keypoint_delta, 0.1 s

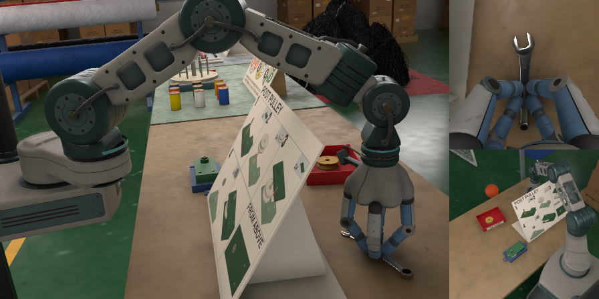R 233 451 685, 0 100 0, 92 0 -38, 12, tips 0 -15 158, 18 0 157, 0 17 158, -16 0 158. Base. Camera 471, -3 35 94, 100 8 0

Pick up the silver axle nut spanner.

R500501500511499495488499505t500506500i496500501m500494500r505500500
